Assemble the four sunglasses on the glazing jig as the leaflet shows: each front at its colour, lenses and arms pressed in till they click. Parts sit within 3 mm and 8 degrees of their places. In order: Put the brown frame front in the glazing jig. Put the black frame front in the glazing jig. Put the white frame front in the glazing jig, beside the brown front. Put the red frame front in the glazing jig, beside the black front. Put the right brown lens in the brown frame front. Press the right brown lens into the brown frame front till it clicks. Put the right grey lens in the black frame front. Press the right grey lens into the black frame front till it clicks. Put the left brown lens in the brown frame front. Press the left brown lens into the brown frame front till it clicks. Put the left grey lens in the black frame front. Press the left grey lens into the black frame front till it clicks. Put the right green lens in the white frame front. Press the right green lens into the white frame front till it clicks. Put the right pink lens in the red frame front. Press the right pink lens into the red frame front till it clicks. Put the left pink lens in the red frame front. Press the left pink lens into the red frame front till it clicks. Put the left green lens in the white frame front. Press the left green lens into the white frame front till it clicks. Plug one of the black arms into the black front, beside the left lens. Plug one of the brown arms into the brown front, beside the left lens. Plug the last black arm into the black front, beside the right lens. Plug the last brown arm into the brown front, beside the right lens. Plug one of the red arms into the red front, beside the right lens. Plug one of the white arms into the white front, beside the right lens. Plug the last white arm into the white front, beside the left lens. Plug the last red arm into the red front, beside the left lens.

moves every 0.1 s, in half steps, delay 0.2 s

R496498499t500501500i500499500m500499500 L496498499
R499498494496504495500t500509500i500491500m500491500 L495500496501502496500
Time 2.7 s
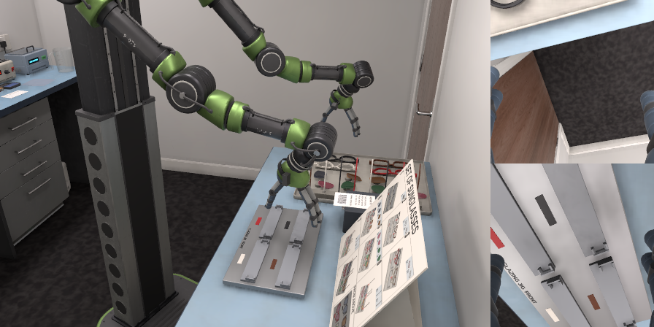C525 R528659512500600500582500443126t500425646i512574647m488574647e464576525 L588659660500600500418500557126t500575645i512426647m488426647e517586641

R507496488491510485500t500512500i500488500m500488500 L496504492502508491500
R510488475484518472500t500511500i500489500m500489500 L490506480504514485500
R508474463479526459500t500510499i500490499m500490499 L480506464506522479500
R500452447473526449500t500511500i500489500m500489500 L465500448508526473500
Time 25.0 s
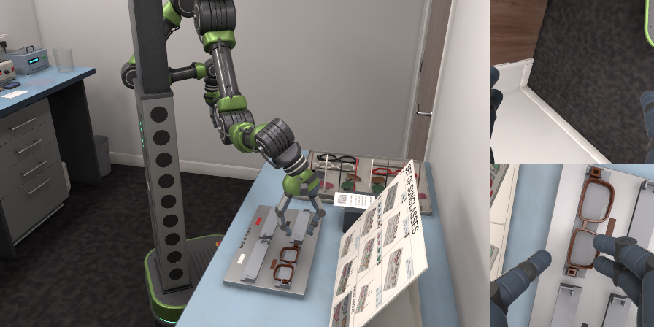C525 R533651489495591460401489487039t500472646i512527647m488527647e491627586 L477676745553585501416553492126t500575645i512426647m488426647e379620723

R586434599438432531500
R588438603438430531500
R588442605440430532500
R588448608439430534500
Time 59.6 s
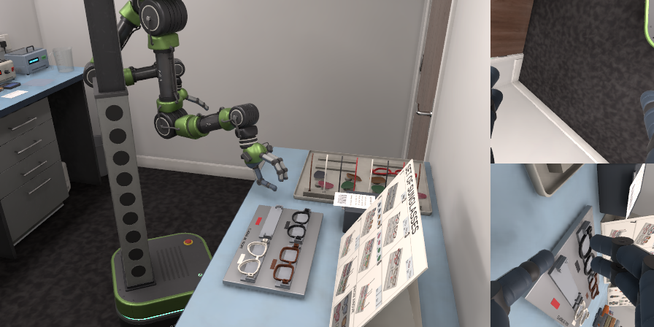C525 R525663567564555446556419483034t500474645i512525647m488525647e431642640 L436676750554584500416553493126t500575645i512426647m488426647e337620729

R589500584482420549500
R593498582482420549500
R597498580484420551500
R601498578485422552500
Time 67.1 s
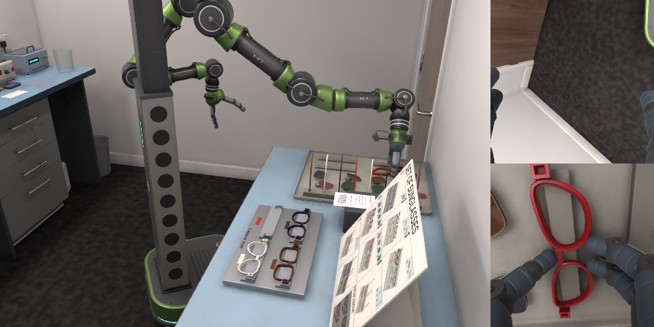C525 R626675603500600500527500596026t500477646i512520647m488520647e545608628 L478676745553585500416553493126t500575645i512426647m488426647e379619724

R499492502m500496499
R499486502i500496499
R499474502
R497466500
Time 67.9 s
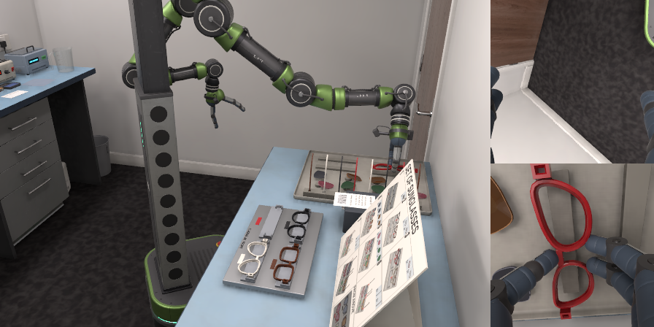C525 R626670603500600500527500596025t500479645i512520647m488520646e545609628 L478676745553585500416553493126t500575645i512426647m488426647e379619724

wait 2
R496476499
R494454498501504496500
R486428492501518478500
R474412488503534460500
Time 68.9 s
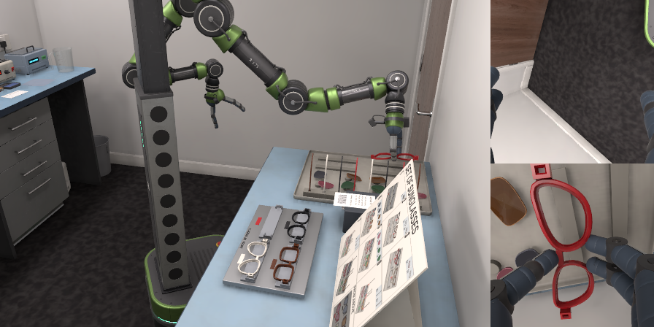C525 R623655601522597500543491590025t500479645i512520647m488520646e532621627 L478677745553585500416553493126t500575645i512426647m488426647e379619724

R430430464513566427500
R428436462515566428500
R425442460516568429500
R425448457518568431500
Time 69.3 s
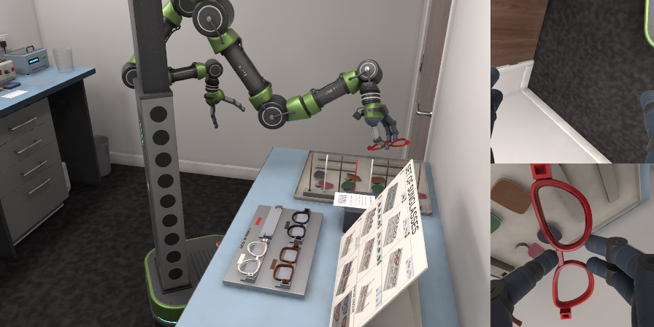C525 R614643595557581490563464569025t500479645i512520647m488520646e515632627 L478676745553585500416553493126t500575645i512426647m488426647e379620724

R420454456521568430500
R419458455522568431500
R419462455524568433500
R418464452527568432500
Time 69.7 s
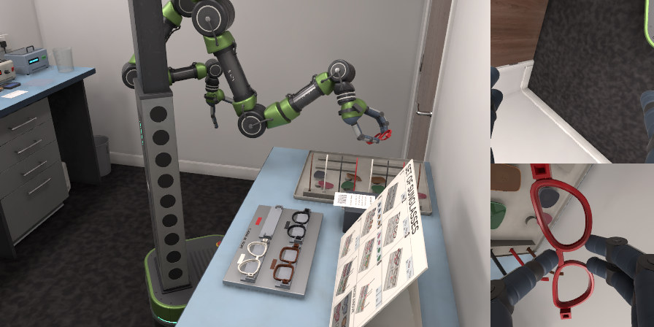C525 R602634588577557471563433539025t500479645i512520647m488520646e498639628 L478677745553585500416553493126t500575645i512426647m488426647e379620724

R417470451528568434500
R415474450530568435500
R413478449532568436500
R413482446536568437500
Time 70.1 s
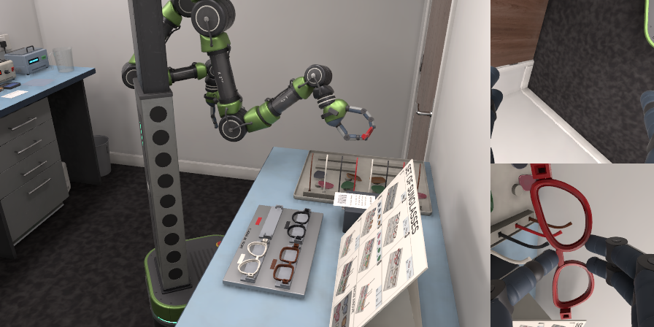C525 R589628580579533448542410507025t500479645i512520647m488520646e483642631 L478676745553585500416553493126t500575645i512426647m488426647e379620724

R411486444538568438500
R410490443541568441500
R408494442544570443500
R407498441545570444500
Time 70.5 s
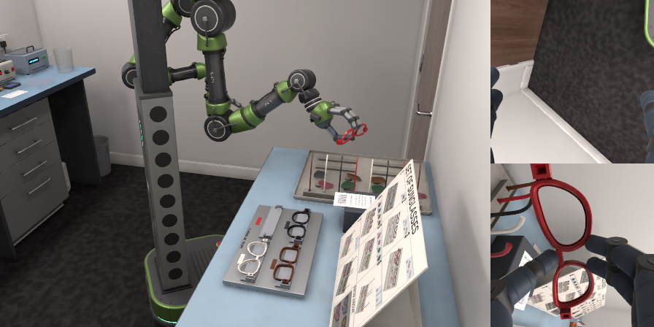C525 R575625570564521426506403478025t500479645i512520647m488520646e472642635 L478676745553584500416553493126t500575645i512426647m488426647e379620724

R408502439547570448500
R408508439551568451500
R409512438552568452500
R409516438555568454500
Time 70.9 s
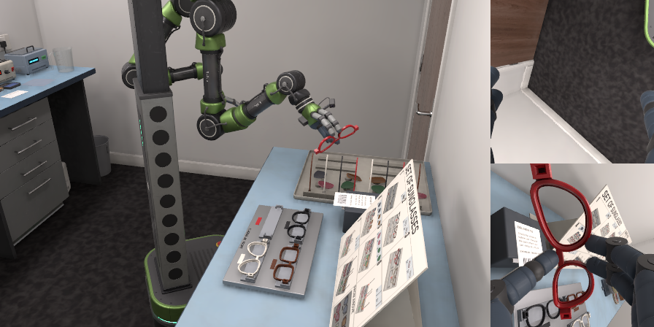C525 R560625560539526412466415460025t500479645i512520647m488520646e469642637 L478676745554584500416553493126t500575645i512426647m488426647e379620724

R409520438559568457500
R411526439559568460500
R412534440562568462500
R415538440564568463500
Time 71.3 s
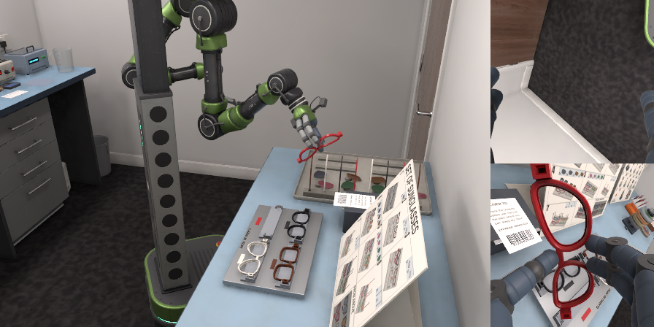C525 R545628550514548413431442457025t500479645i512520647m488520646e472642635 L478676745554584500416553493126t500575645i512426647m488426647e379620724

R417544441564566466500
R420550443566566467500
R424558444564566469500
R427564447566566470500
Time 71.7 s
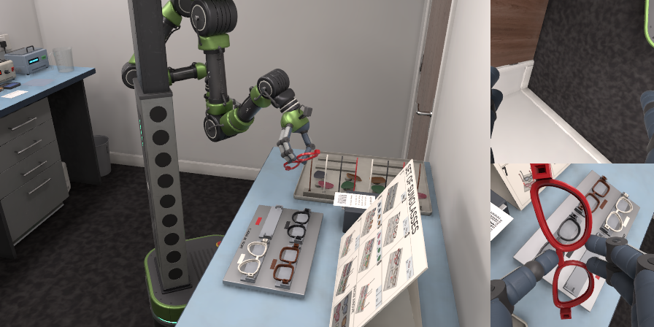C525 R531635541498574433408472472025t500479645i512520647m488520646e478642627 L478676745554584500416553493126t500575645i512426647m488426647e379620724

R432576450568566471500
R437586454569564472500
R446598461565560474500
R456604469559554480500
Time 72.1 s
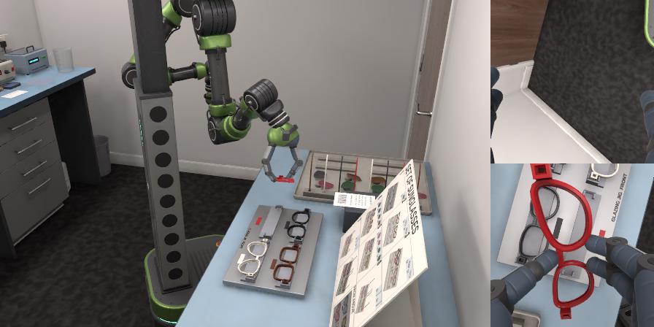C525 R520647533493594467400493501025t500479645i512520647m488520646e479641617 L478676744554584500416553493126t500575645i512426647m488426647e379620724

R472594481541538486500
R483578492
R493548500
hold
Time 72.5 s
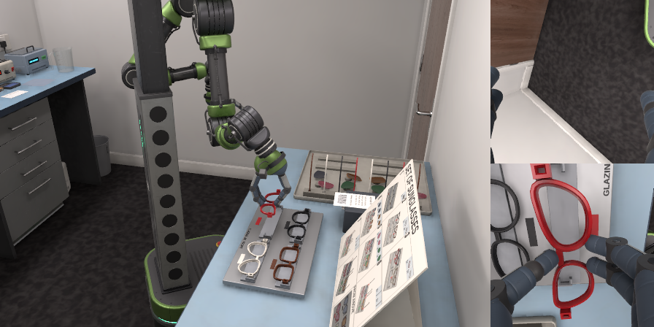C525 R513663529499600499404500527025t500479645i512520647m488520646e478640612 L478676744554584500416553494126t500575645i512426647m488426647e379620724

R500508503
hold
hold
Rt500504499i500495498
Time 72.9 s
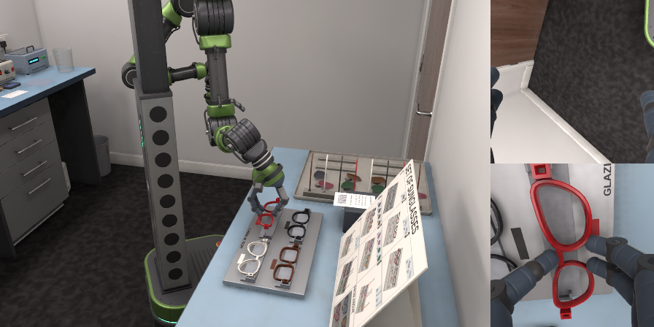C525 R513668529500600500404500529025t500479645i512520647m488520646e478640613 L478676745554584500416553494126t500575645i512426647m488426647e379620724

R499498502
hold
hold
R500498503
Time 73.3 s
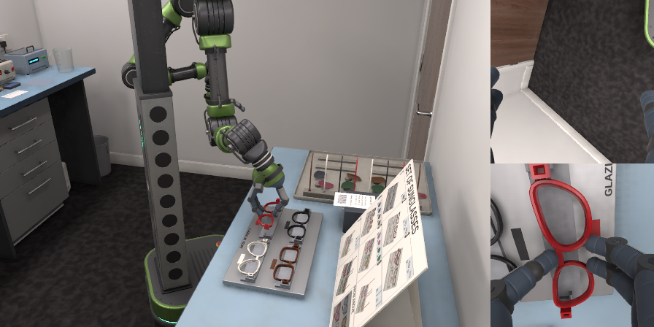C525 R513668529500600500404500529024t500478645i512519646m488520646e478640613 L478676744554584500416553494126t500575645i512426647m488426647e379620724

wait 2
R502506497503500500500
R505512491504500498500
R505518491
R502518494
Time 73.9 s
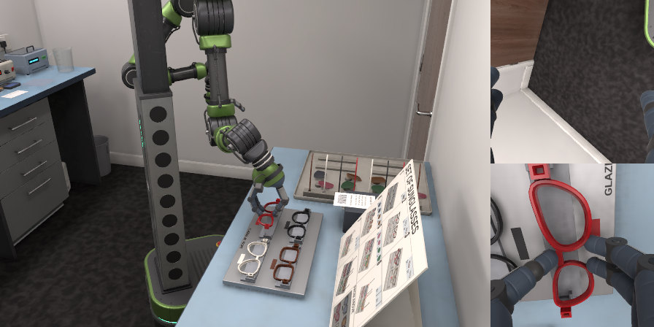C525 R513669529500600501404500529024t500478645i512519646m488520646e478640612 L478676744554584500416553494126t500575645i512426647m488426647e379620724

R500514500501500498500
R499506502
hold
hold
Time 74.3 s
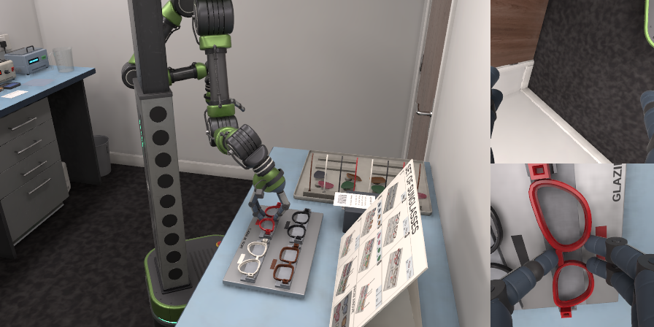C525 R514671527501600502404500529024t500478645i512519646m488520646e478640612 L478676744554584500416553494126t500575645i512426647m488426647e379620724

Rt500503499i500497499m500497499
Rt500501500i500499500m500499500
Rt500499500i500501500m500501500
Rt500498500i500502500m500502500
Rt500497500i500503500m500504500
Rt500496500i500504500m500505500
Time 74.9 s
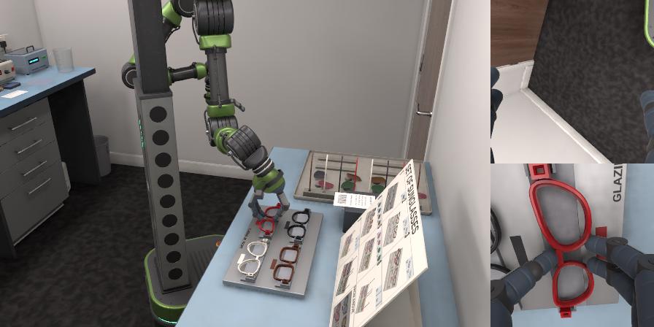C525 R513672527501600502404500529027t500477646i512521647m488521647e478640612 L478676744554584500416553494126t500575645i512426647m488426647e379620724

Rt500493500i500508500m500508500
Ri500507500m500506500
hold
hold
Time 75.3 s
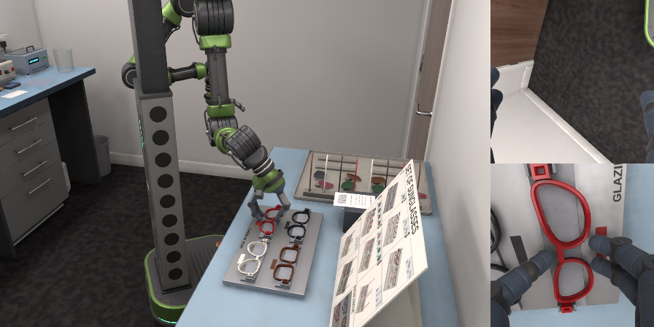C525 R513672527501600502404500529038t500471646i512526647m488527647e478640612 L478676744554584500416553494126t500575645i512426647m488426647e379620724

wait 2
R500496503
R500482503
R500466503499498502500
R507452508488486506500
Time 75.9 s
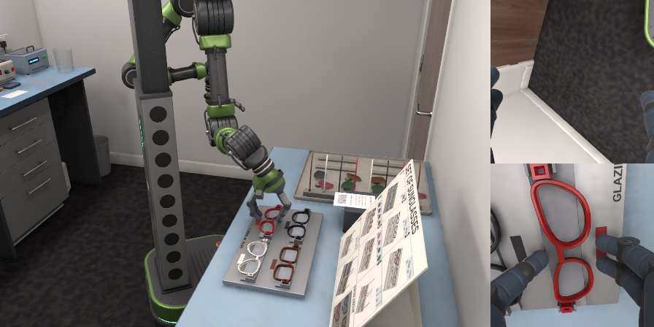C525 R513671527501600502404500529044t500469646i512530647m488530647e478639612 L478676744554584500416553494126t500575645i512426647m488426647e379620724

R515446514479472511500
R528438526464456520500
R539430535455442526500
R548424542447434530500
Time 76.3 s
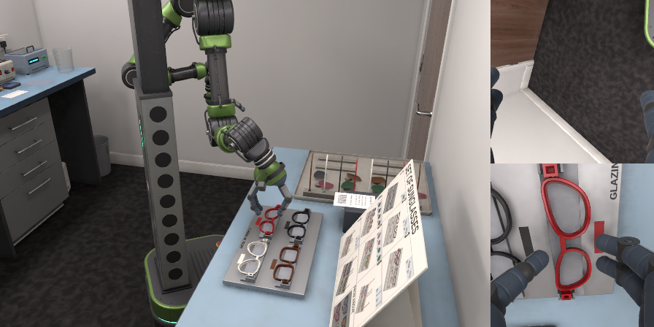C525 R515664528497600495402499521044t500469646i512530647m488530647e479640613 L478676744554584500416553494126t500575645i512426647m488426647e379620724

R553424549446428531500
R558426552446426531500
R561430555447424533500
R564434554449424534500
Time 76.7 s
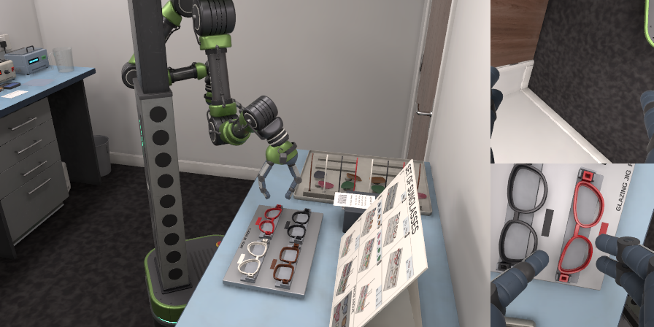C525 R522653534489593464402483487044t500469646i512530647m488530647e480641620 L478676745553584500416553494126t500575645i512426647m488426647e379620724

R564438554450424535500
R564444557450424535500
R564450557453422535500
R564456557455422536500
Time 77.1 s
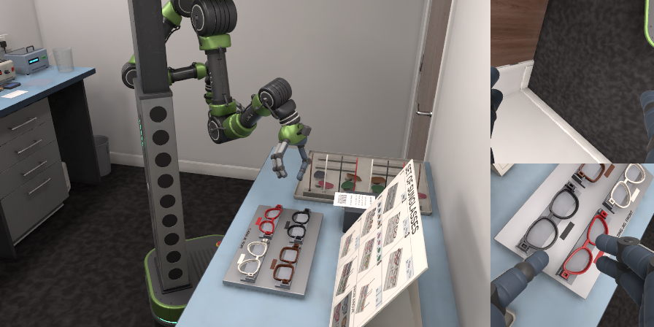C525 R532642542494576435420458457044t500469646i512530647m488530647e479642627 L478676745553584500416553494126t500575645i512426647m488426647e379620724

R566460556455420536500
R567466554456420537500
R569472555458420538500
R569478555460420540500
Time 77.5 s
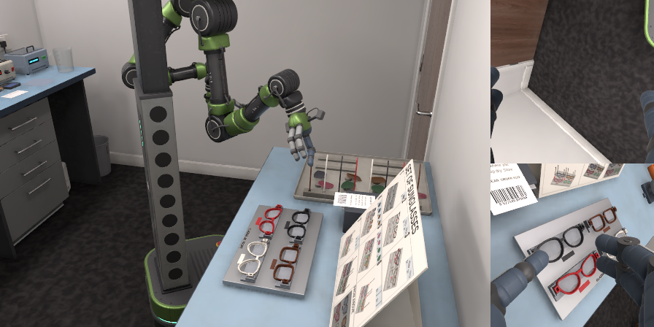C525 R543634550513558419454432444044t500469646i512530647m488530647e477642631 L478676745553584500416553493126t500575645i512426647m488426647e379620724

R567482554460420540500
R567488554461420541500
R568492552463418542500
R568498552464418543500
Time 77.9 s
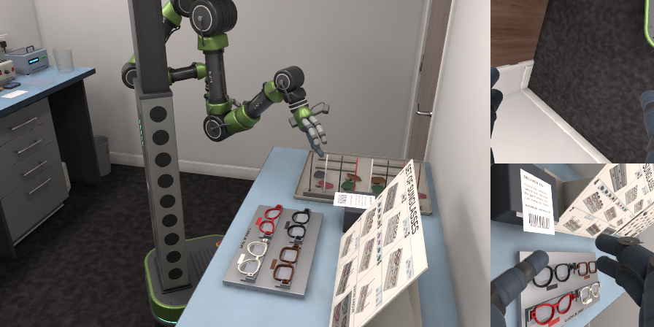C525 R555630559539544419495413450044t500469646i512530647m488530647e475642633 L478676745553584500416553493126t500575645i512426647m488426647e379620724

R569502551466418544500
R568508550467420546500
R568514550469420547500
R569518548469420550500
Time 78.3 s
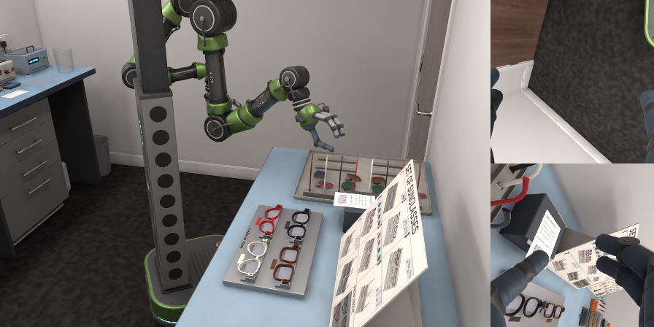C525 R567630567562541434534409476044t500469646i512530647m488530647e478642632 L478676745554584500416553493126t500575645i512426647m488426647e379620724

R567522547471420551500
R569526545471420551500
R569532545473420552500
R567536544474422553500
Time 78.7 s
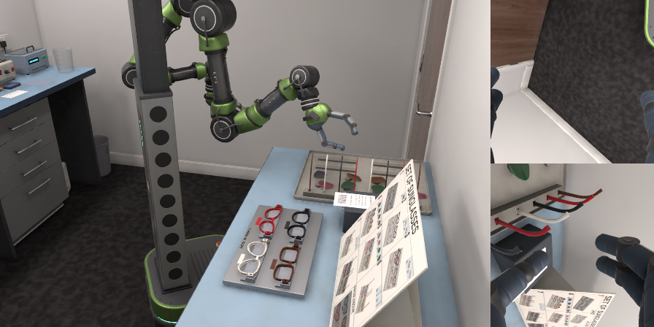C525 R578633575574551457561422512044t500469646i512530647m488530647e485641629 L478676745554584500416553493126t500575645i512426647m488426647e379620724

R567540544476422555500
R565544543477422556500
R565550543476422557500
R562554540478424559500
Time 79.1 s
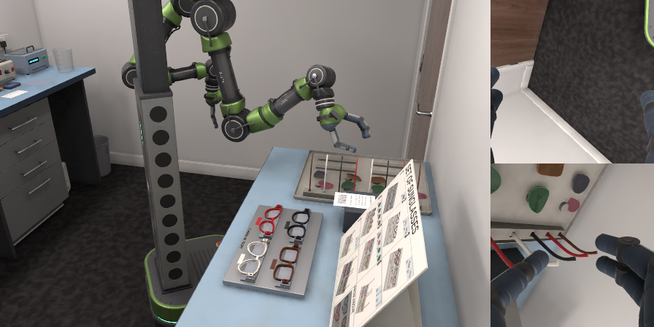C525 R589640583570568480567445551044t500469646i512530647m488530647e496639627 L478676745553584500416553493126t500575645i512426647m488426647e379620724

R564558539478424559500
R560560536478426561500
R557564534478426561500
R554564531480428563500
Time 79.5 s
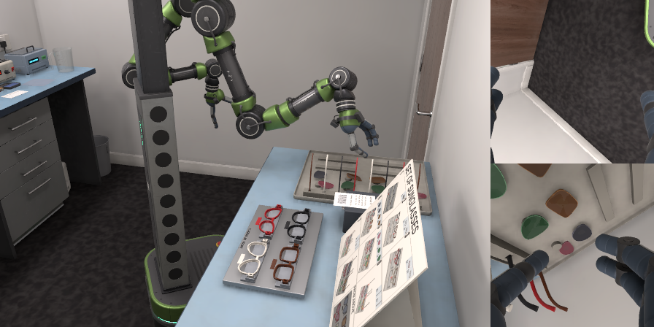C525 R600649589550587497551474582044t500469646i512530647m488530647e509635625 L478676745553584500416553493126t500575645i512426647m488426647e379620724

R549566525480430563500
R537562511482436557500
R524558495485446549500
R507546478491466531500
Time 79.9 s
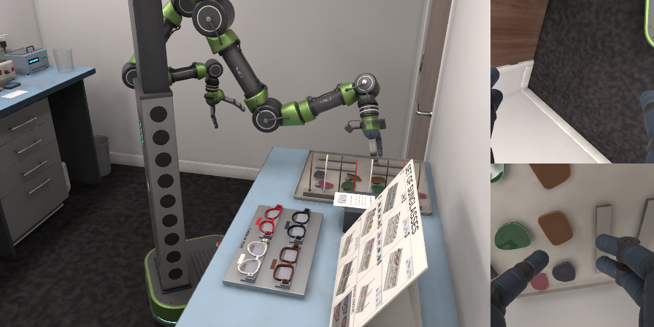C525 R608661594517599500520497598044t500469646i512530647m488530647e522628626 L478677745553585500416553493126t500575645i512426647m488426647e379620724

R494534468495482516500
R491520473
R492510484
hold
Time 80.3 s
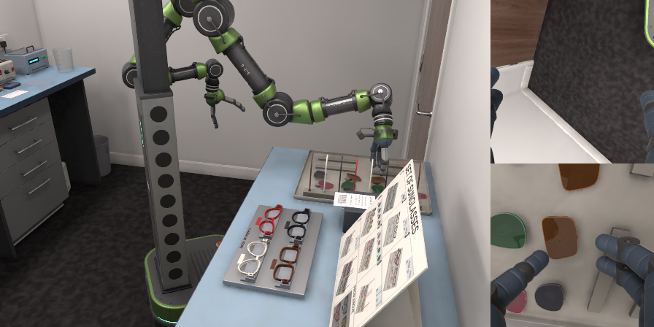C525 R609668591499600496500504600044t500469646i512530647m488530647e526626625 L478677745553585500416553493126t500575645i512426647m488426647e379620724

hold
hold
hold
R497506498503502500500
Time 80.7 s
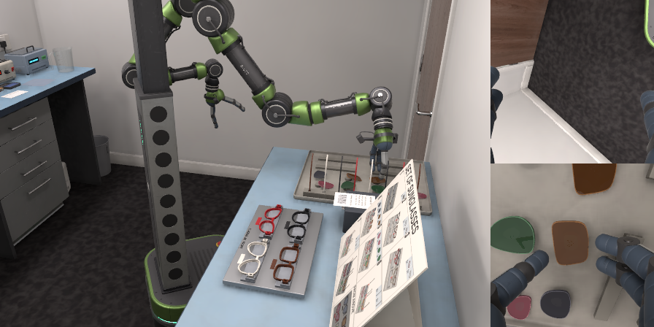C525 R609669589499600496500504600044t500469646i512530647m488530647e525626625 L478677745553585500416553493126t500575645i512426647m488426647e379620724

R498514496506502499500
R499522494507502498500
R498526496507502498500
R497524498
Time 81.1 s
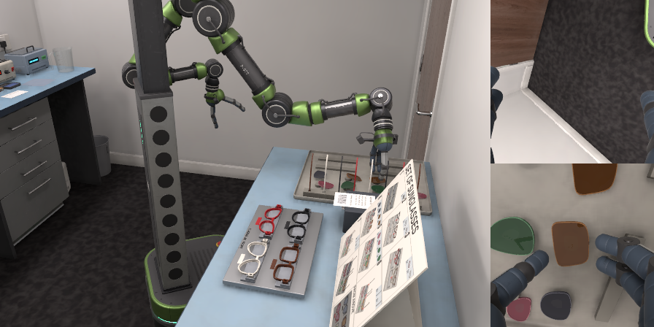C525 R609671589499600498501502600044t500469646i512530647m488530647e525626624 L478677745553585500416553493126t500575645i512426647m488426647e379620724

R497518500
R497512500
hold
R497500500
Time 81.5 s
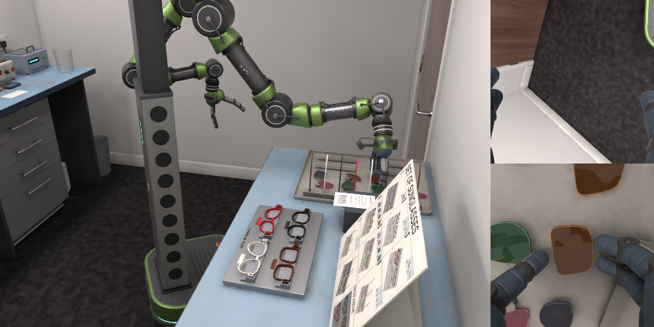C525 R609675589500600500501500600044t500469646i512530647m488530647e525626624 L478677745553585500416553493126t500575645i512426647m488426647e379620724

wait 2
Rt500505500i500495500m500495500
hold
Rt500505500i500495500m500495500
Rt500505500i500495500m500495500
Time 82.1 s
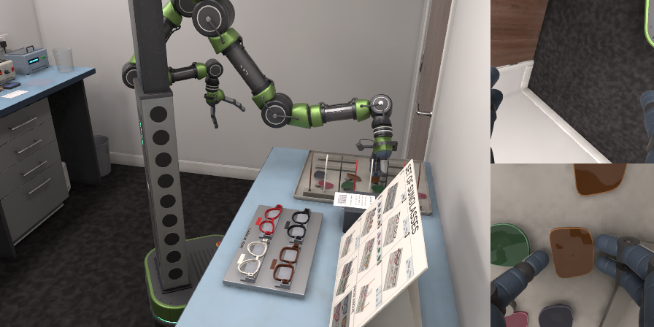C525 R609675589500600500501500600040t500471646i512528647m488528647e525626624 L478677745553585500416553493126t500575645i512426647m488426647e379620724

Rt500502500i500499500m500499500
Rt500505499i500496499m500497499
R497496500
R497490500t500506498i500495499m500495499
R497480500
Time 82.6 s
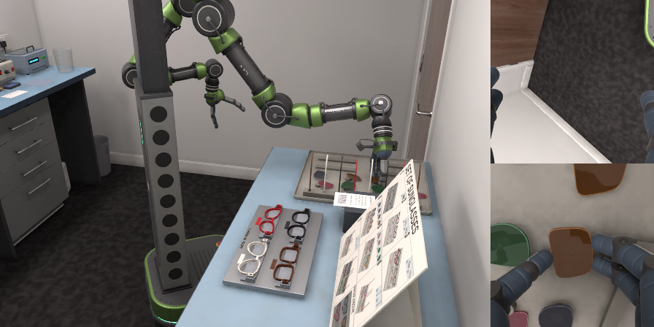C525 R609675589500600500501500600035t500473646i512526647m488525647e525626624 L478676745553585500416553493126t500575645i512426647m488426647e379620724

R497468500
R499468502
R499476502
hold
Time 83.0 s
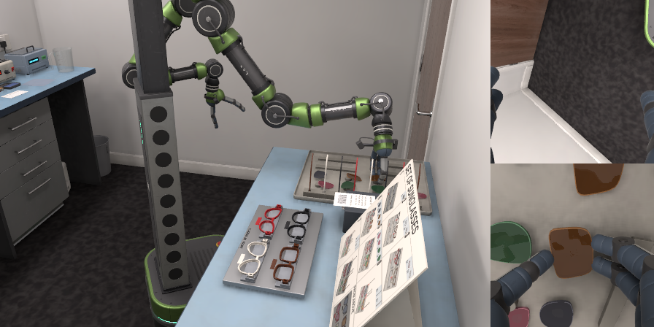C525 R609672589500600500501500600034t500474645i512526647m488525647e525626624 L478677745553585500416553493126t500575645i512426647m488426647e379620724

hold
hold
hold
R502488517
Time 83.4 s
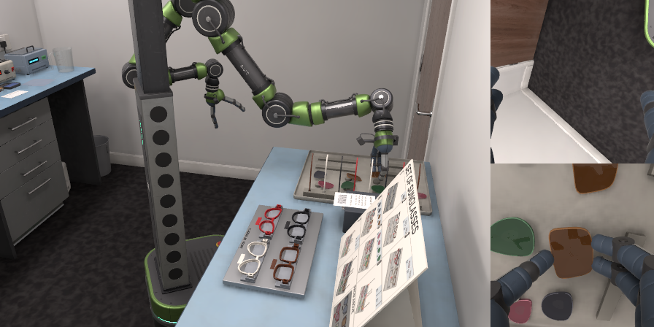C525 R609670589500600500501500600034t500474645i512526647m488525647e525626624 L478677745553585500416553493126t500575645i512426647m488426647e379620724

R506476532500502497500
R502458537502514484500
R492442530507528468500
R475430506512544451500
R462420484515556441500
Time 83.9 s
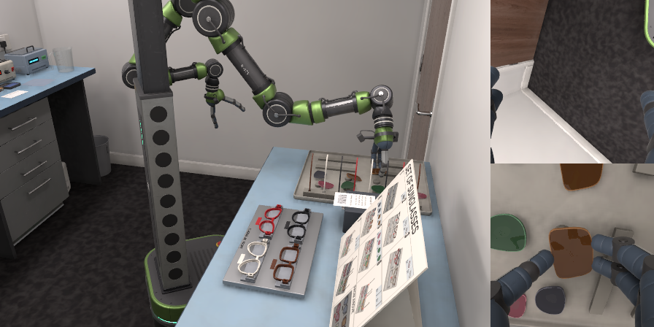C525 R610666593504600500505499600034t500474645i512526647m488525647e524627625 L478677745553585500416553493126t500575645i512426647m488426647e379620724

R451418462519562436500
R445418450520566435500
R442422440522566436500
R439424435522568436500
